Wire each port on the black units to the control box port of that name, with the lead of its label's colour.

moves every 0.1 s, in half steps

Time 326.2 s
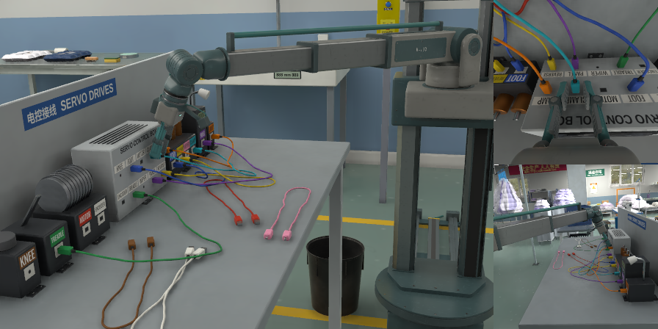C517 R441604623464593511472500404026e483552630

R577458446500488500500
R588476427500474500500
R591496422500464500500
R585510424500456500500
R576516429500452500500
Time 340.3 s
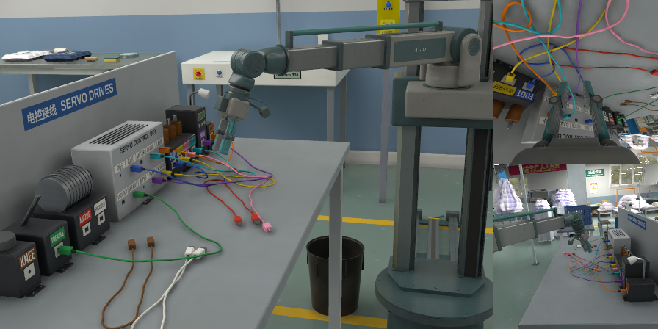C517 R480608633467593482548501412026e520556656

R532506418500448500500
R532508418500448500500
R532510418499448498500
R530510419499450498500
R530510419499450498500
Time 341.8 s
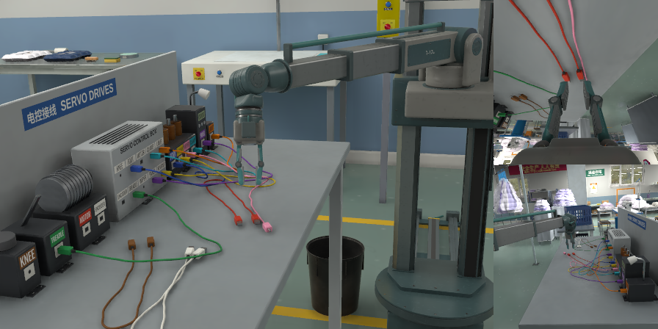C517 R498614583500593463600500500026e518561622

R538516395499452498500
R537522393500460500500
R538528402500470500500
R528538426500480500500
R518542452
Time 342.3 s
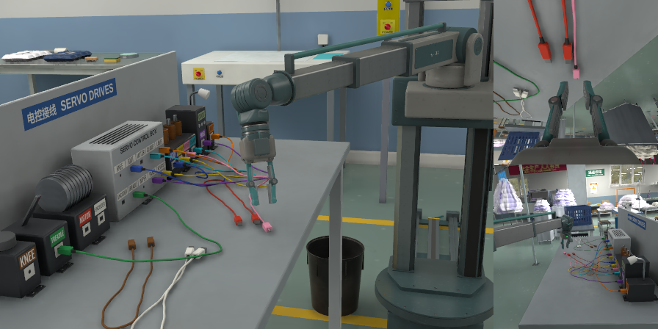C517 R505619565508593464597500523026e518565603

R509534476
hold
hold
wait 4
R498500501
hold
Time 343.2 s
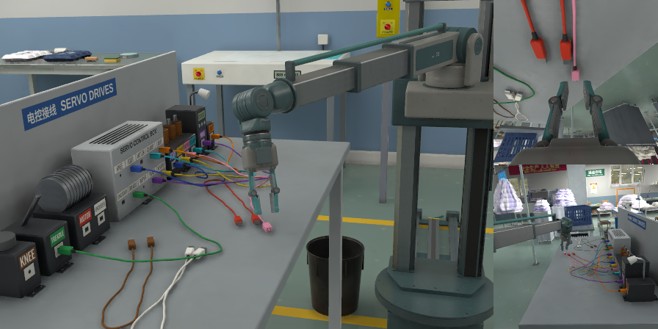C517 R506623562509593464597500525026e518569600

hold
R500520500
R500538500
R500548500
R499544498
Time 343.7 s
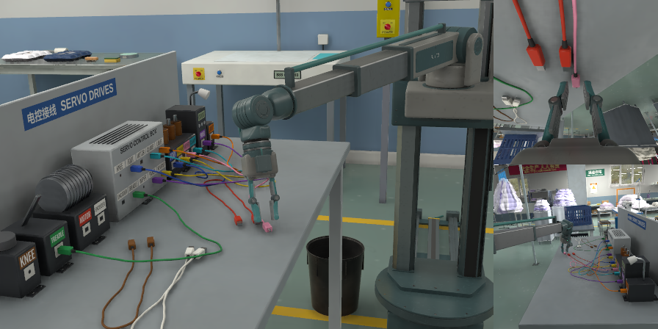C517 R506627562509593464597500525026e518573600

R500530500
hold
hold
R500500500500500500474
hold
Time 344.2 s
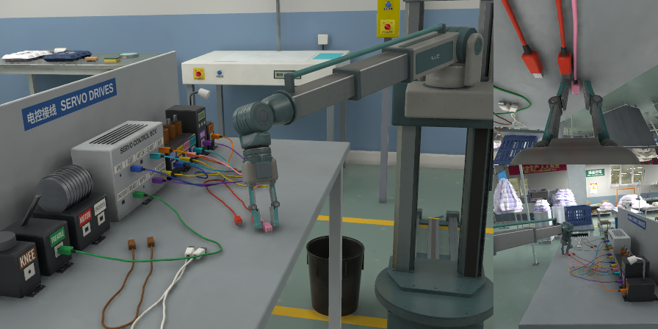C517 R506631562509593464597500525025e518576600

hold
hold
hold
hold
hold
hold
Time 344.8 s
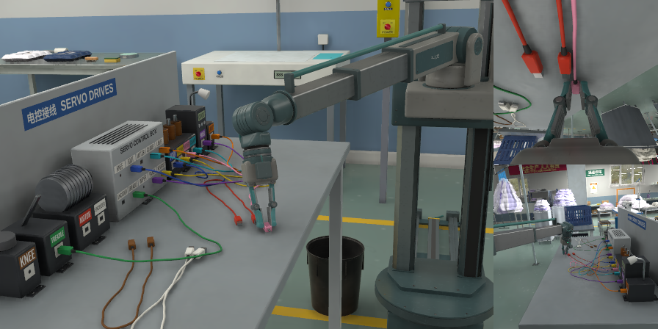C517 R506631562509593464597500525014e518576600

R500478500
R497456503500502500500
R483430514500512500500
R467420528500524500500
R453428538500536500500
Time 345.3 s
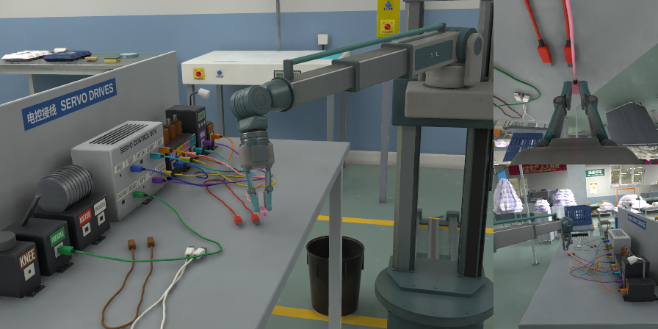C517 R503620564507593463599500517014e517568602

R448444542500544500500
R448464542500548500500
R450476539500550500500
R453482538500550500500
R455484538500550500500
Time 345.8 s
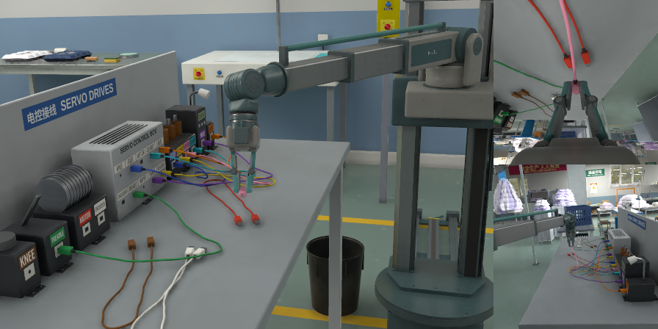C517 R493613572494593463599500484014e515561609

R453486538501550502500
R453488538501550502500
R453488538501552502500
R455488538500552500500
R455486536500550500500
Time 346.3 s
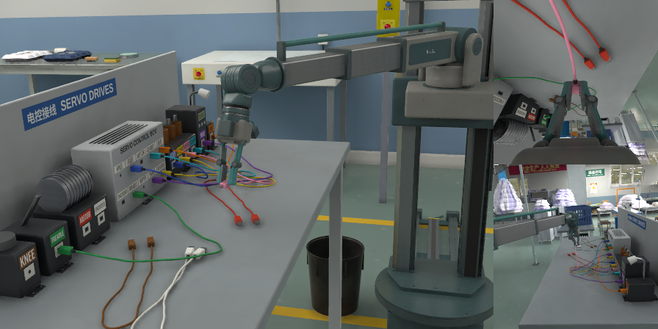C517 R484611580482593468587500451014e513558614

R453486536500550500500
R453486536500550500500
R453486536501552502500
R453486536501550502500
R453486536501550502500
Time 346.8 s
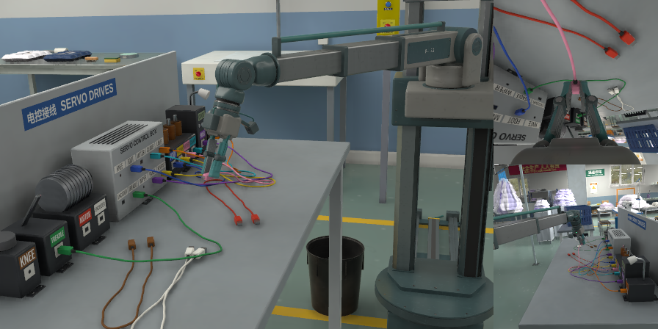C517 R474608587471593476565500424014e510556617

R453488536500550500500
R453488536500552500500
R453488536500552500500
R453488536500550500500
R453488536500550500500
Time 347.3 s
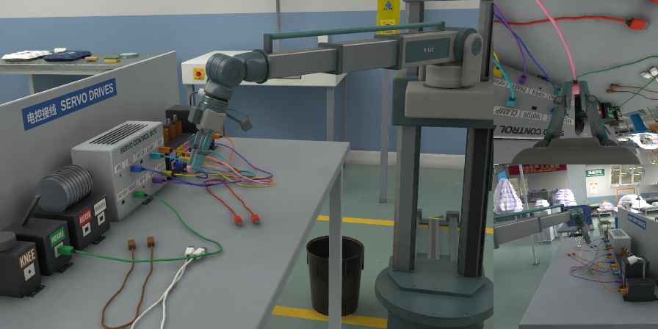C517 R465606595465593487534500406014e505554617

R452490534500550500500
R450492535500550500500
R450498535500550500500
R448504536501552502500
R448514534500552500500
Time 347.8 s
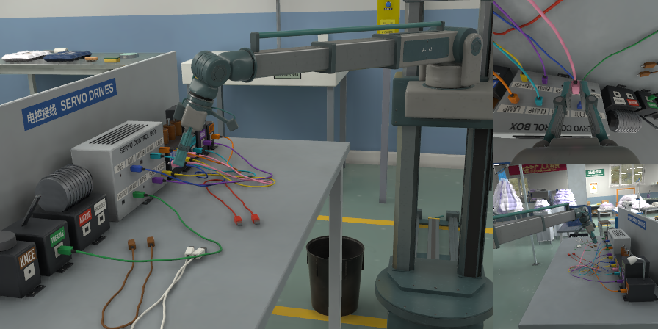C517 R456605601463593499503500400014e497553617

R443530533500550500500
R439548532500546500500
R440566530500538500500
R447576524500526500500
R459574515
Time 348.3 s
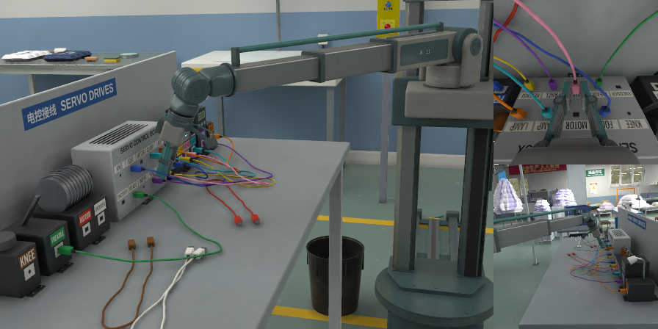C517 R444616608464593510473500404014e485561616

R470564510
R481540506
hold
hold
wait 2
R497500499
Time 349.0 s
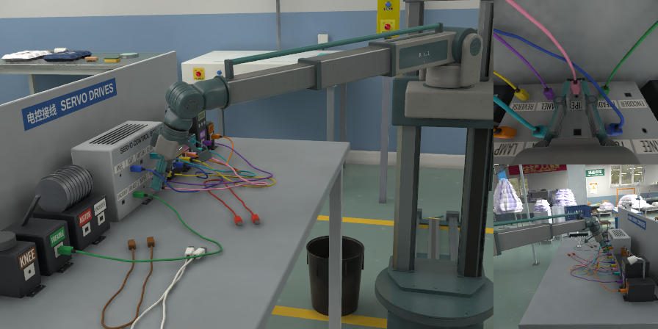C517 R441623609464593510472500404014e482569617

R492500501
R488502502
R487502504
R485502505
R485500505
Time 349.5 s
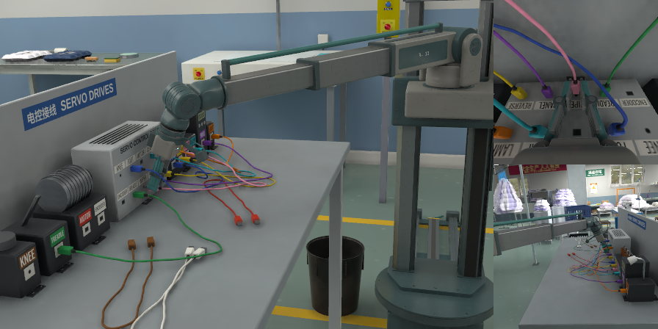C517 R438623609464593510472500404014e480569617

R485500505
R485500505
R484500503
R480500504501500502500
R478502505501500504500
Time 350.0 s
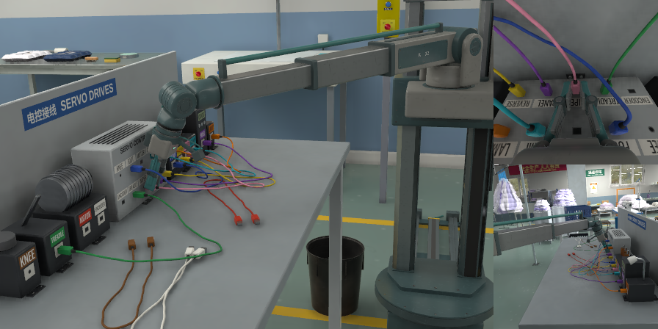C517 R437623610465593511471500404014e477569618

R478502505
hold
hold
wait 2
R494502500
R499502498501500502500
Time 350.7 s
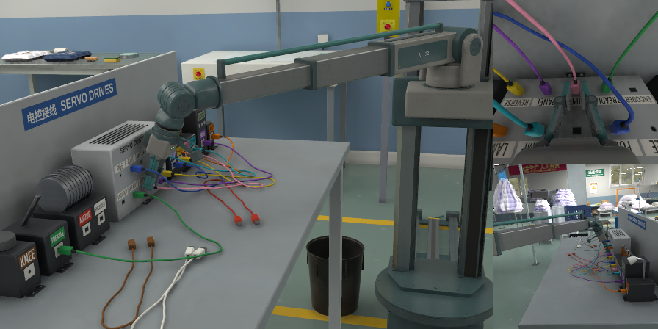C517 R436623610465593511471500404014e476569618

R502502499
hold
R500500500
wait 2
R500500500500500500512
hold
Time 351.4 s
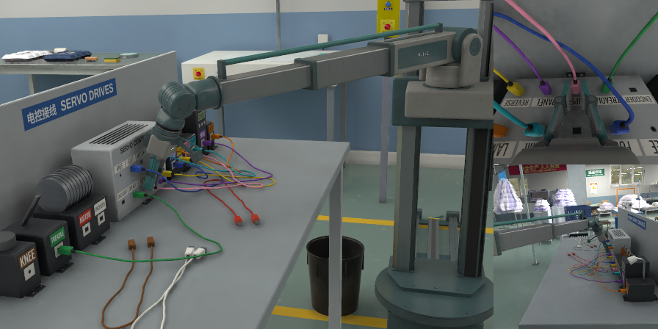C517 R436623610464593511471500404014e477569618

hold
hold
hold
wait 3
R506480498
R513458496
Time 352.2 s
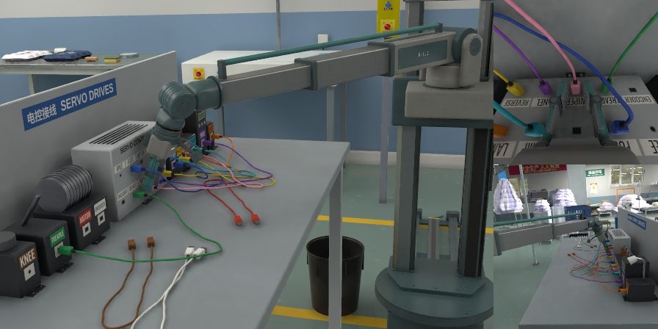C517 R436622610464593511471500404026e477569618

R523428493
R531410492
R541400489
R548402487
R556416484
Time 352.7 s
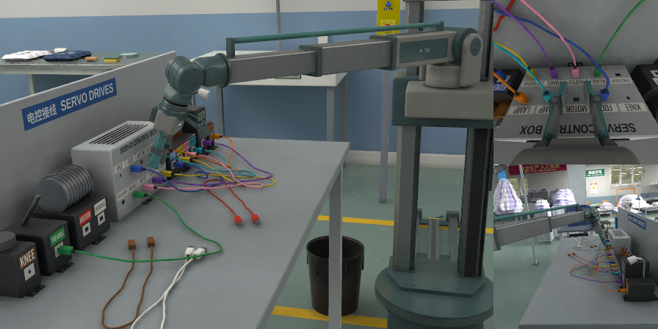C517 R442606608464593511471500404026e483554616

R558432483
R556450484
R546464487
R531480492
hold
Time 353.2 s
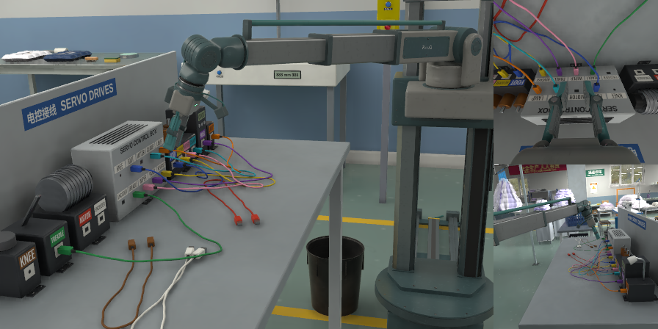C517 R452595605464593511471500404026e493544614

hold
hold
hold
hold
B505500500
B513500500
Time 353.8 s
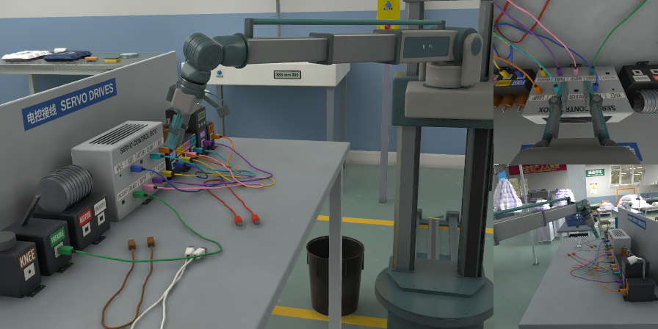C517 R453594605464593511471500404026e493544613

B524500500
B534500500
B543500500
B550500500
B557500500
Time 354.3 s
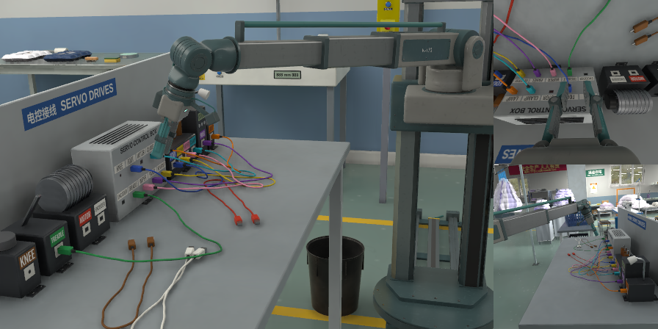C517 R447595584464593511471500404026e488544596

B562500500
B567499500
B569499500
B570500500
B570500500
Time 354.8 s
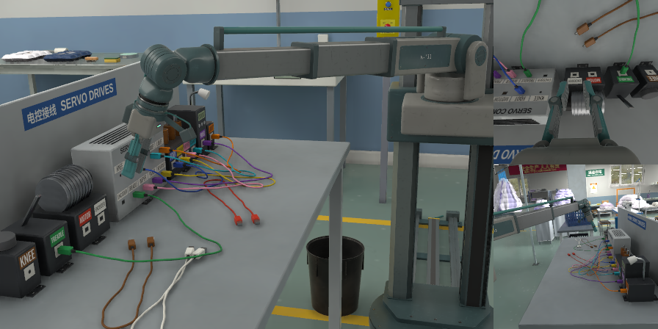C517 R436595549464593511471500404026e478544562

B569500500
B566500500
B561500500
B555500499
B549500499
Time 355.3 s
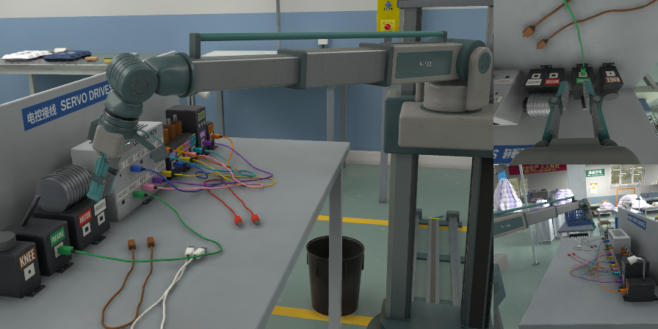C517 R427595518464593511471500404026e468544530

B541500500
B532500500
B522500500
B512500500
hold
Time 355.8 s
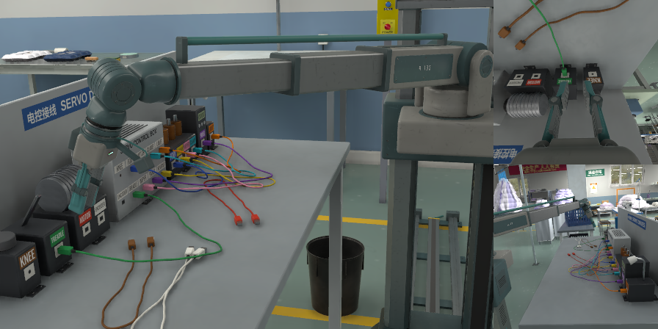C517 R423595506464593511471500404026e463544515

hold
hold
hold
hold
hold
R523510512
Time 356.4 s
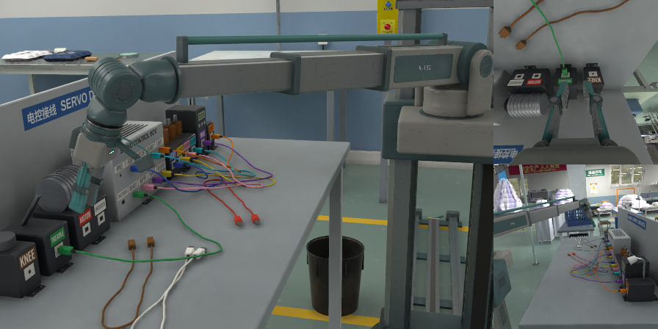C517 R423595506464593511471500404026e464544515

R545520523500502500500
R569528537500514500500
R576530541500528500500
R571530538500540500500
R560528531500546500500
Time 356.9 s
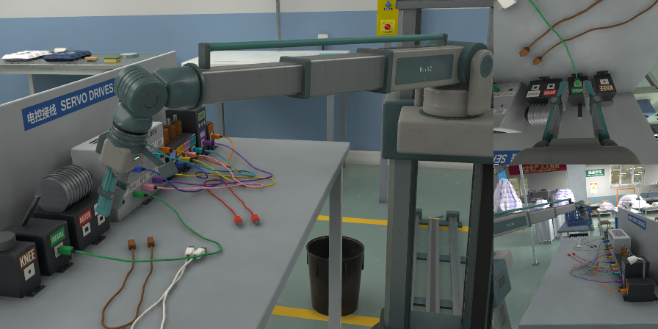C517 R435599512465593515460500408026e474548519

R553524527500550500500
R548520524500552500500
R546518525500552500500
R545518523500552500500
R547520523499552498500
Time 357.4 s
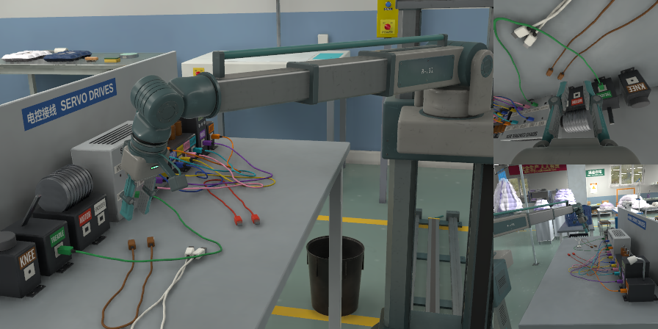C517 R445604517472593526431499428026e480552519

R547520523499552498500
R546522525499550498500
R546522525502550499500
R546522525502550499500
R545522523500552500500
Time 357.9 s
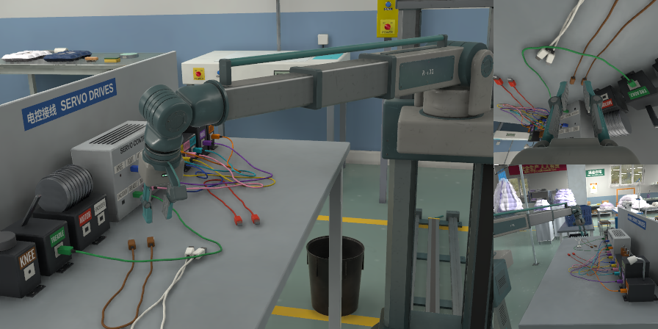C517 R454608522483593534410500456026e483556519

R543522524500552500500
R543524524500550500500
R542528524500546500500
R541532523500540500500
R533540519500532500500
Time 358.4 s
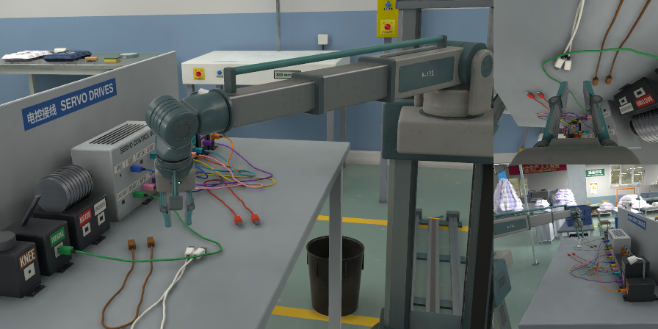C517 R463613527495593537401500488026e485560522

R523544513500522500500
R513536506
hold
R503508501
hold
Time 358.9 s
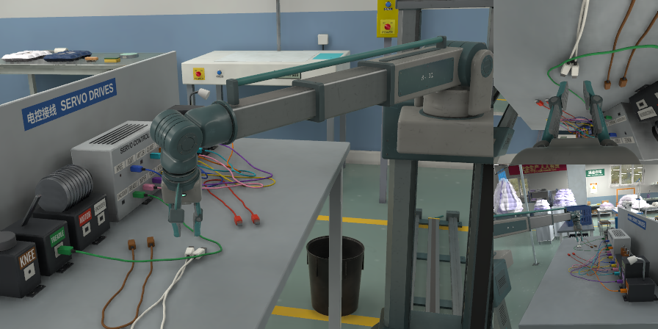C517 R466619528499593538400499498026e486566523

hold
hold
R492512507501506502500
R482522514500512506500
R475534521499516511500
R473536521499516511500
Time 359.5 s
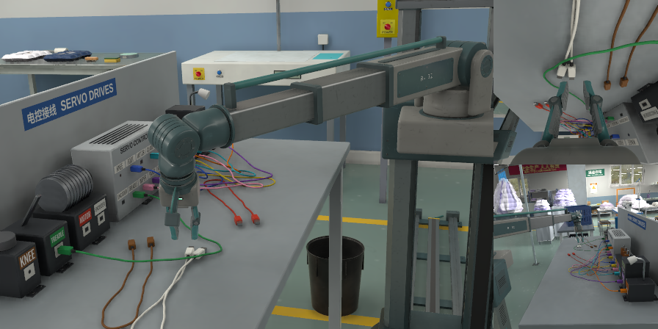C517 R464621530499593538400498502026e484568524

R480536515501512508500
R486532509
R493524504
R497514503
R493504504
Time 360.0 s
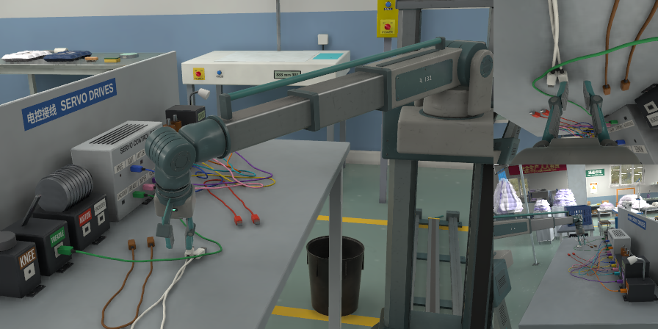C517 R461628532497592538401493508026e483573526

R485504507
R475504512
R469504514
R471504514
R476504512501500502500
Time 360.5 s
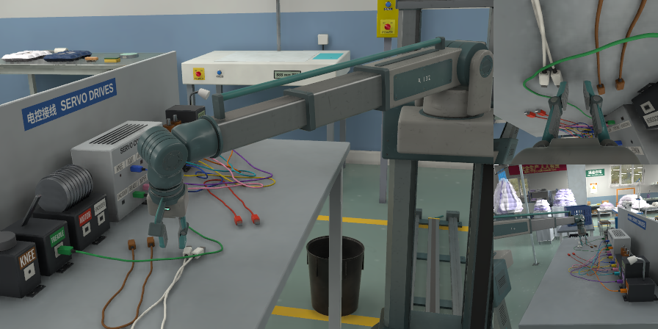C517 R457628534497593538401494508026e479574528

R485494507
R494484502500500500500
R506480494499500496500
R520480485499500492500
R529486480499500490500
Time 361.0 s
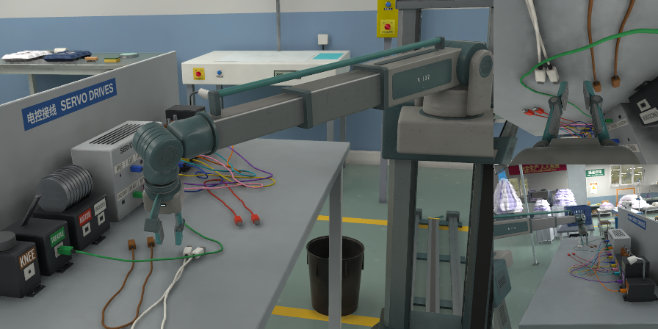C517 R456626534498593538400495508026e477571528

R531492479501500489500
R524496484499500492500
hold
hold
hold
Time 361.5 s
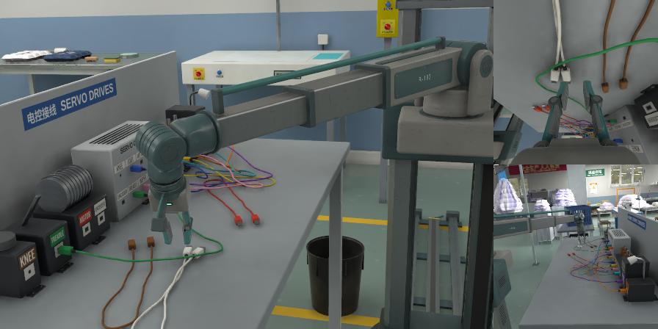C517 R461624531503593537400500508026e479570525

hold
R505500509
R512502517500498500500
R516502524
R519504525500496500500
R516510522
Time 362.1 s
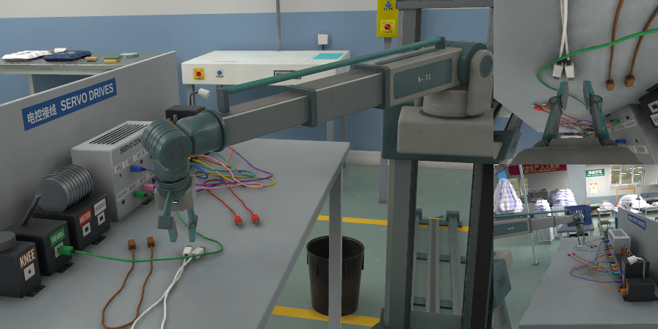C517 R463625535502593537400500507026e481570528

R512518519
R506526511500498500500
R503530503
R500528494
R501520483
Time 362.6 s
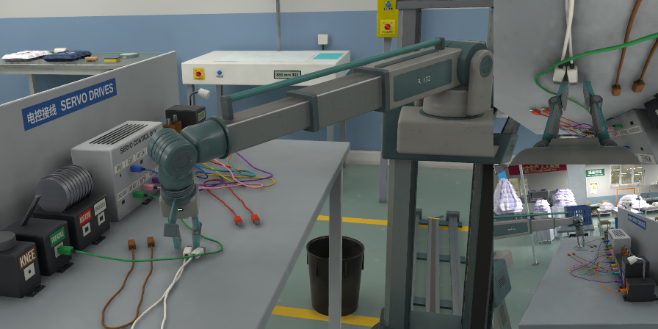C517 R464629536502593537400500506026e483575530

R498512473
R498506469
R498502467
R499500471
R500500479
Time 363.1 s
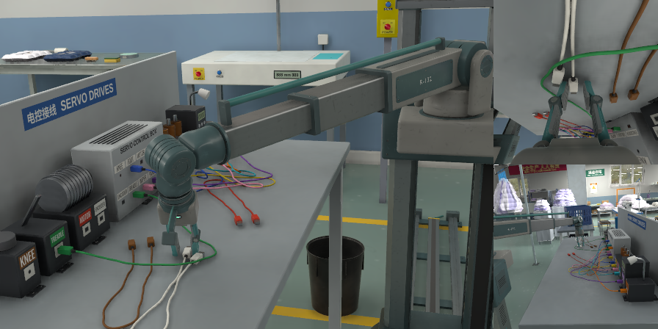C517 R464631530502593537400500506026e482576525

hold
hold
R499500498
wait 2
R500500500500500500474
hold
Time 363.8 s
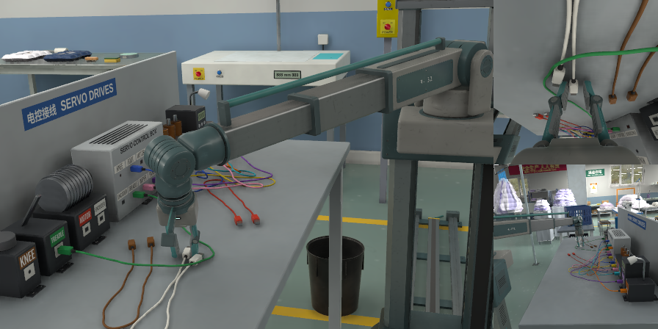C517 R464631529502593537400500506025e482576523

hold
hold
hold
hold
hold
hold
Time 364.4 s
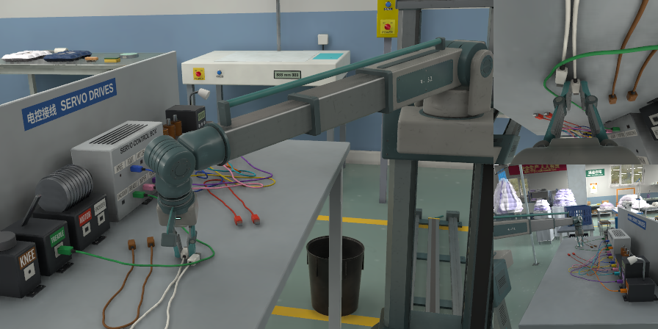C517 R464631529502593537400500506014e482576524

R500478500
R500454500500498500500
R500420500500492500500
R501398502500482500500
R497392509500470500500
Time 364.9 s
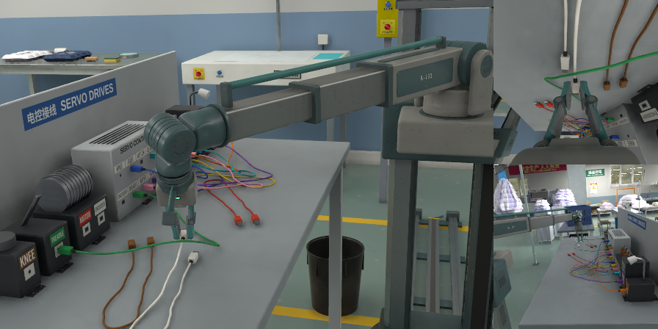C517 R464619529500593537400500500014e483567524

R494396521500460500500
R486414536502454499500
R480430549502450499500
R474448561500450500500
R470464571500450500500
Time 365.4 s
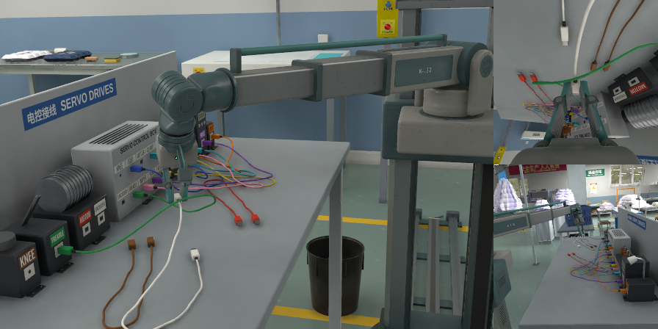C517 R461603538489593535405500468014e487552531

R466480578500450500500
R465490581500450500500
R464498583500450500500
R466500583501450502500
R466502583501450502500
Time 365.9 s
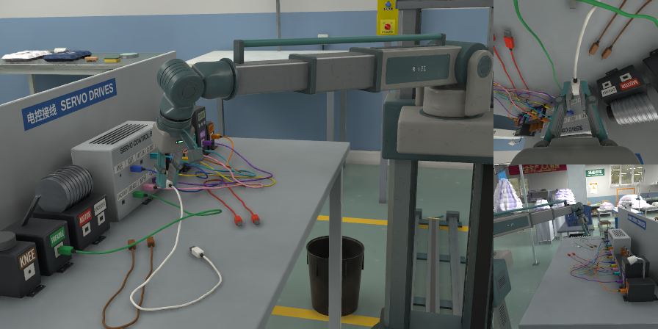C517 R454601554477593529422500438014e488550549

R466502583501450502500
R463504581500450500500
R461508582500450500500
R460516578500450500500
R459528574500452500500
